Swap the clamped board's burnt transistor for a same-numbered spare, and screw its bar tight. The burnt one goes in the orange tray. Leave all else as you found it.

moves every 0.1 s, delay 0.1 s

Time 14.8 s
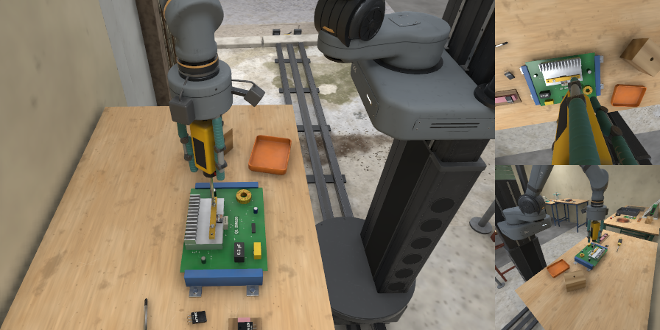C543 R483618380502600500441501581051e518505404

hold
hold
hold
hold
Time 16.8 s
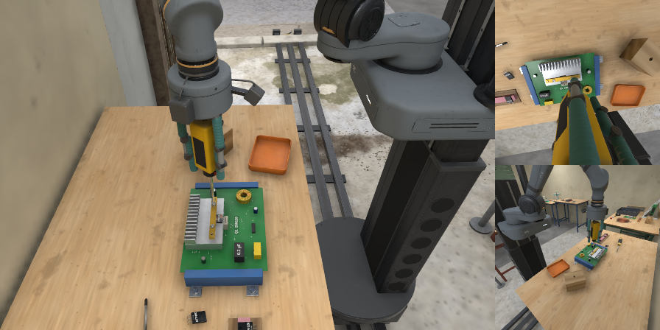C543 R483616379502600501441500581051e519504404

R501493479
R501497472
R500500471499500501500
R500505480
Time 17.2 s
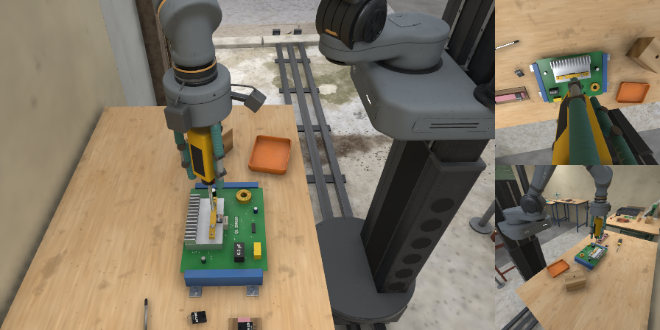C543 R483615368502600501441500581051e519506398

R500509491
R500509497
R500508499
R500506500
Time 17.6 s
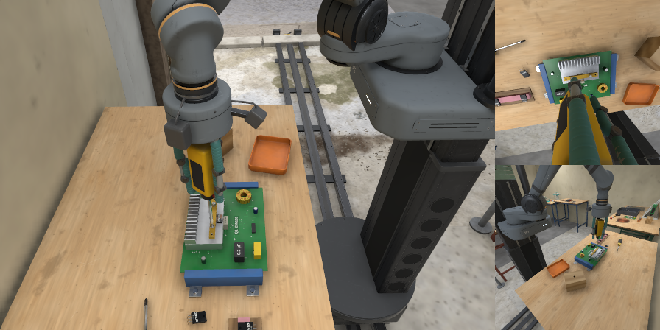C543 R484619366502600500441501581051e517508395

R500507501500500500500
R499508501
hold
hold
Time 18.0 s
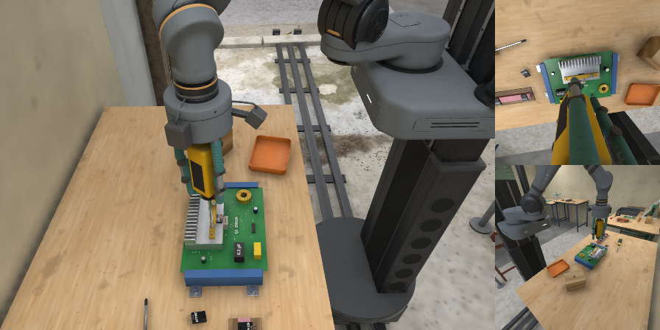C543 R483619366502600499441502581051e517508395

hold
R500508501
R500507501
hold
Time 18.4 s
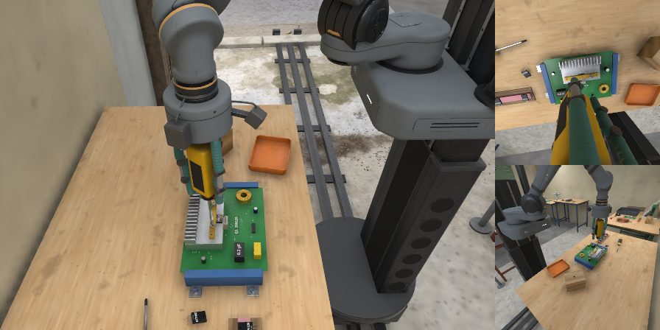C543 R483619366502600499442502581051e517508395

R500506501
hold
hold
hold
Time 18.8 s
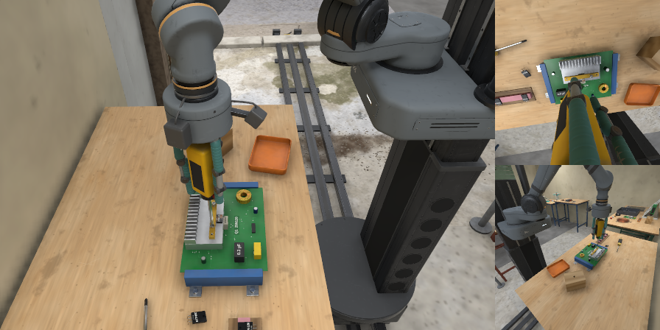C543 R483618366502600499442502581051e517508395

R500506501
hold
R500506501
hold
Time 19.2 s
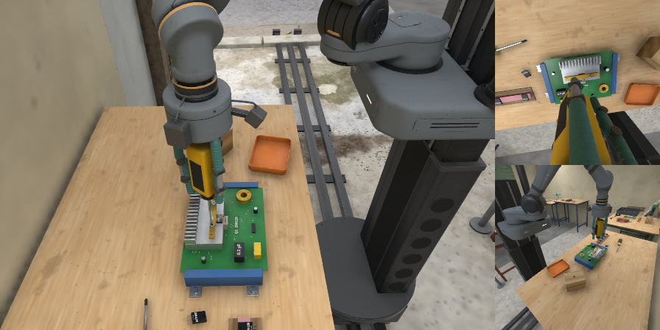C543 R483618366502600499442501581051e517508395

R500506501
hold
R500506501
hold
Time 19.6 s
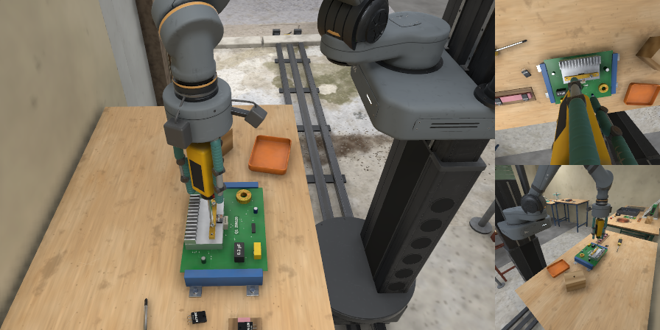C543 R483618366502600499442501581051e517508395

R500506501
hold
R500505501
R500506501
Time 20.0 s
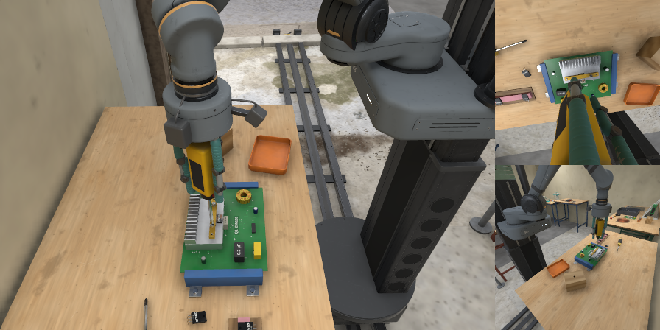C543 R483618366502600499442501581051e518508396

hold
hold
R500505501
hold
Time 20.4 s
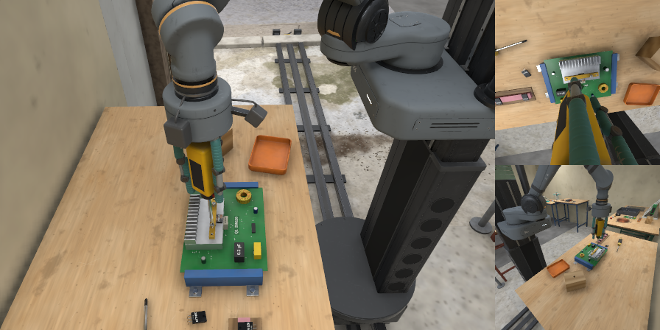C543 R483618366502600499441501581051e518508396

R500506501
hold
hold
hold
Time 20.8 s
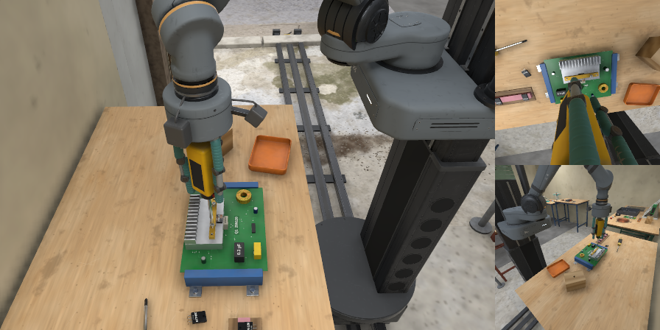C543 R483618366502600499441501581051e517508396

hold
hold
hold
hold
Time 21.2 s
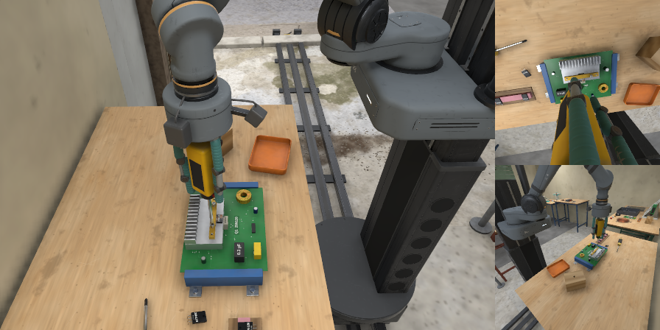C543 R483618366502600499441501581051e517508396

hold
hold
hold
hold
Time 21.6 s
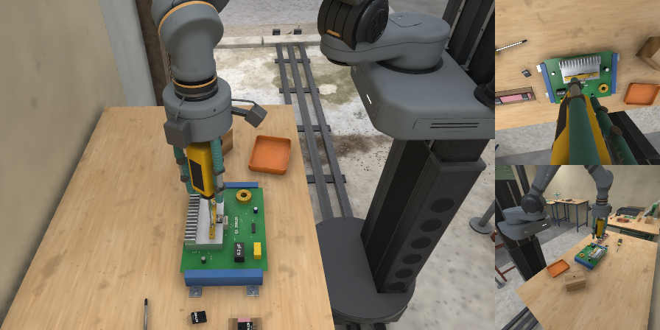C543 R483618366502600499441501581051e517508396

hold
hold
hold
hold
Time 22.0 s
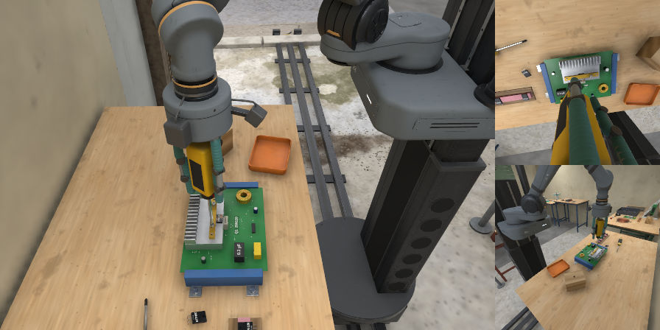C543 R483618366502600499441501581051e517508396

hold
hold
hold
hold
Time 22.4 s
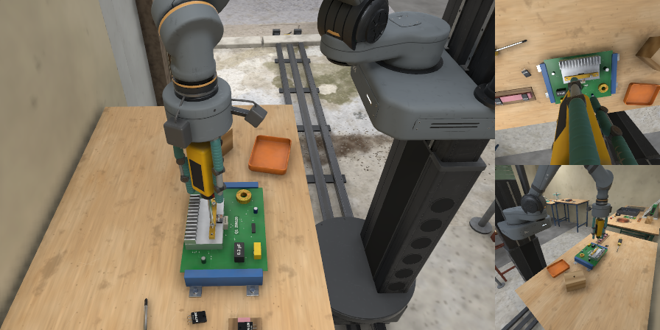C543 R483618366502600499441501581051e517508396

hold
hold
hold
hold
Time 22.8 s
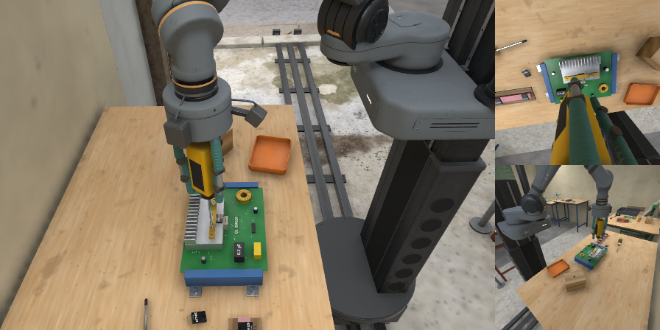C543 R483618366502600499441501581051e517508396

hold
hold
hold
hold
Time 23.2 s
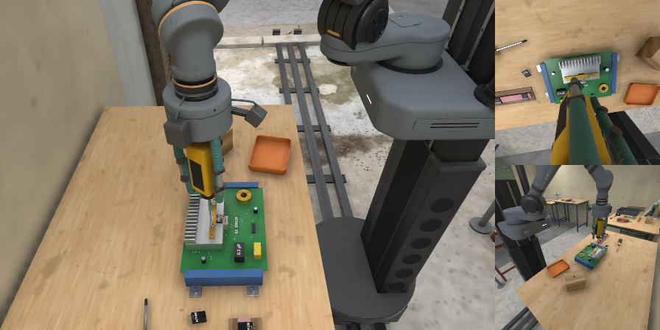C543 R483618366502600499441501581051e517508396

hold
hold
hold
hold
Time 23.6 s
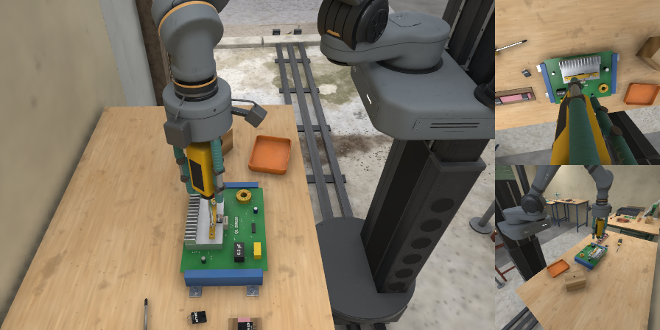C543 R483618366502600499441501581051e517508396

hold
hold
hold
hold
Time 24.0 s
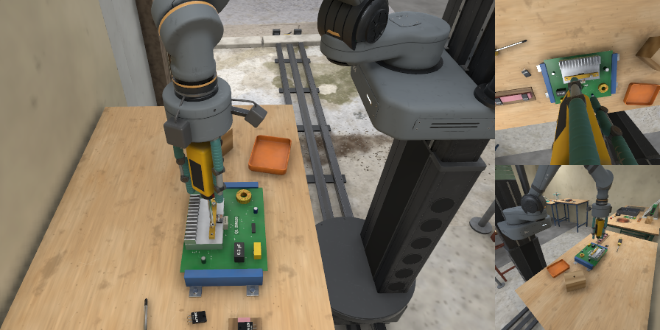C543 R483618366502600499441501581051e517508396

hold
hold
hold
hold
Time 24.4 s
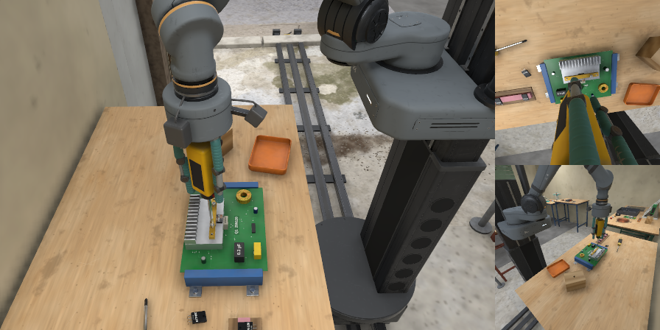C543 R483618366502600499441501581051e517508396

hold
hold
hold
R500495501
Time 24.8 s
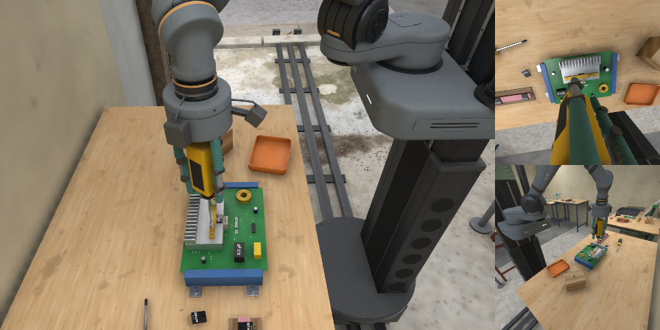C543 R483618366502600499441501581051e517508396

R500486502
R500483506
R500487513
R498493524
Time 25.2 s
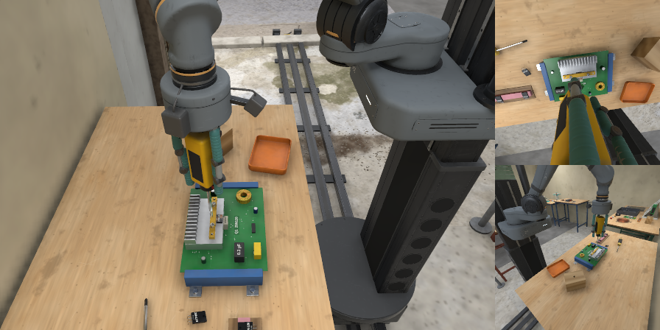C543 R483612368502600500441501581051e520505399

R496498535
R496500545
R496500551
R496500553
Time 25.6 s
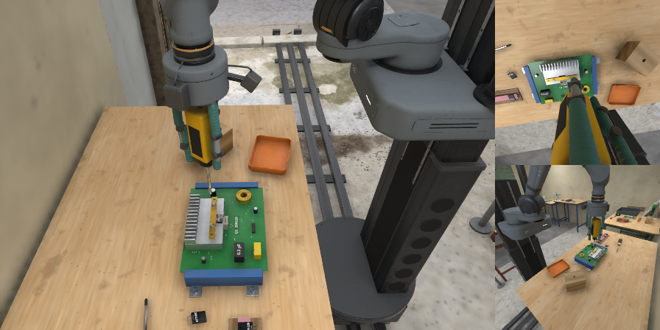C543 R481612387502600500441501581051e520502411

R496500552500500500500
R496500552
R496500552
R496500552
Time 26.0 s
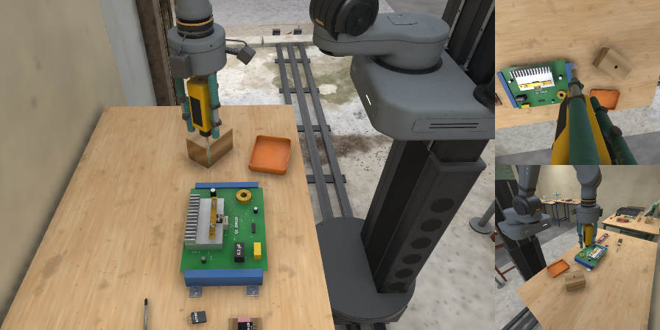C543 R479613410502600499441502581051e520500425

R495501552
R495500550500500501500
R497500546
R498500537
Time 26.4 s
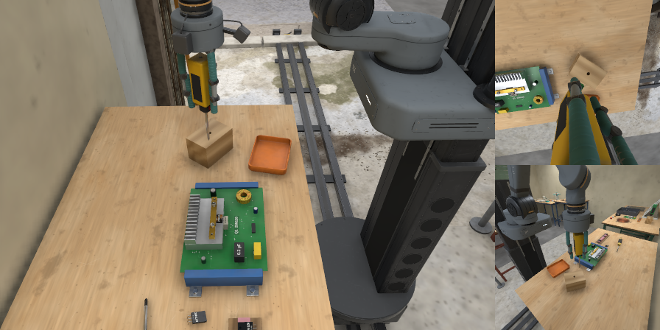C543 R477613432501600499441502581051e520499439

R498500527
R498499514
hold
hold
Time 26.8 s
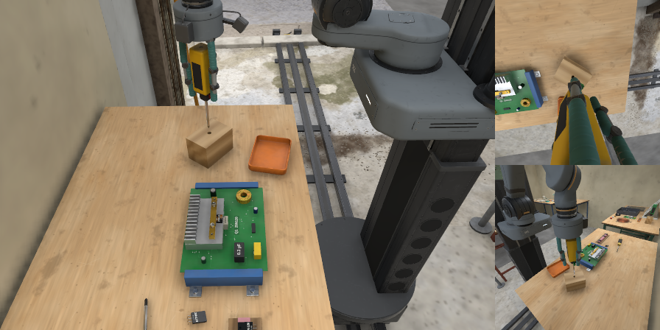C543 R477613440501600499441501581051e520500443

hold
R500505500
R500511500
R500513500
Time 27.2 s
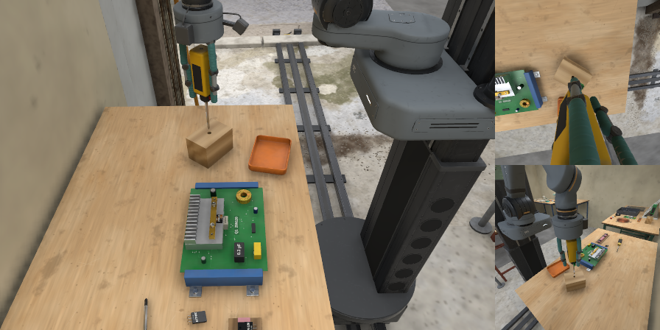C543 R477616440501600499441501581051e518501442

R500513500
R501517500
R501522500
R500525500
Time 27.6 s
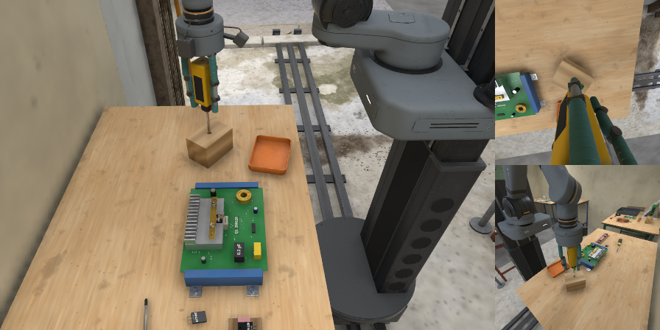C543 R477624439501600499441501581051e512504442

R500524500
R500518500
R500512500
hold
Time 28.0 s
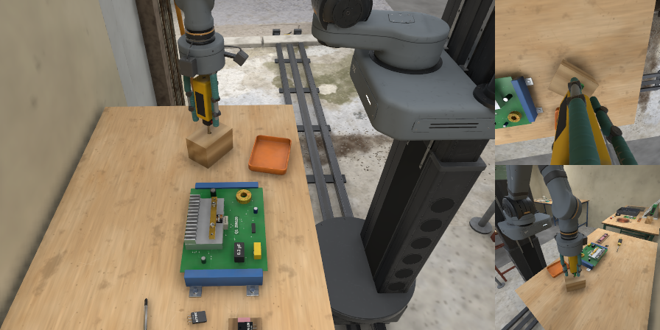C543 R477633440501600499441501581051e505508442

hold
hold
R500500500500500500524
hold
hold
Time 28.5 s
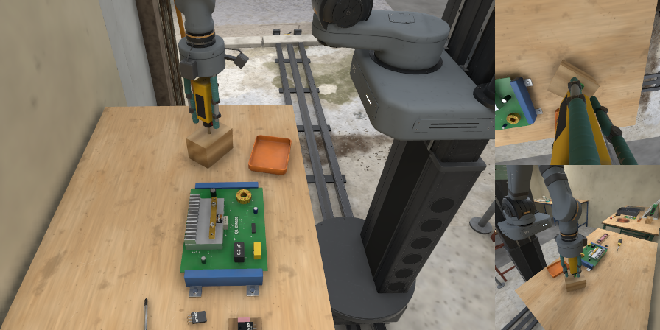C543 R477633440501600499441501581052e505508442

hold
hold
hold
hold
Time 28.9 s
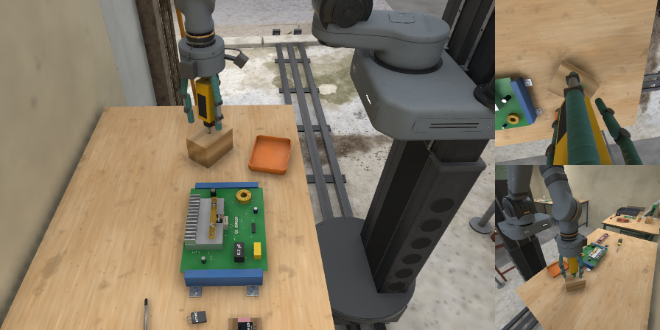C543 R477633440501600499441501581075e505508442

R500499500
R500497500
R500489500
R500479500
R500466500
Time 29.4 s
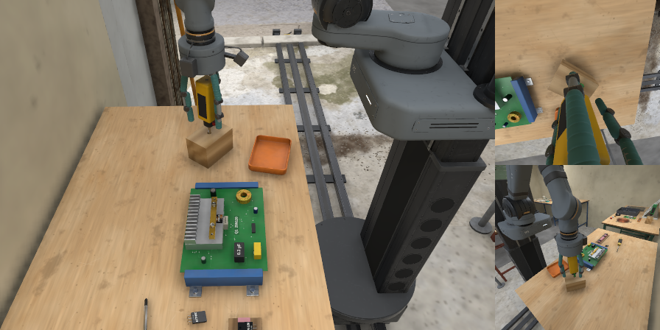C543 R477630440501600499441501581075e509506442

R500457500
R500453500
R499454501
R500462501
